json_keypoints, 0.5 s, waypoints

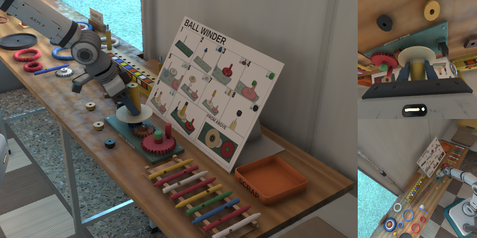R 564 42 79, 48 10 -87, -19 98 1, 39. Base. Camera 536 -1147 745, 11 85 -51, 99 -13 0
{"arm": {"points": [506.0, 29.9, 183.5, 569.2, 13.1, 78.7, 558.4, 70.6, 79.3]}, "base": [0.0, 0.0, 0.000]}

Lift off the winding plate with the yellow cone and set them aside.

{"arm": {"points": [505.6, 30.1, 259.0, 568.3, 16.0, 154.3, 558.6, 68.0, 154.8]}, "base": [0.3, 0.0, 0.000]}
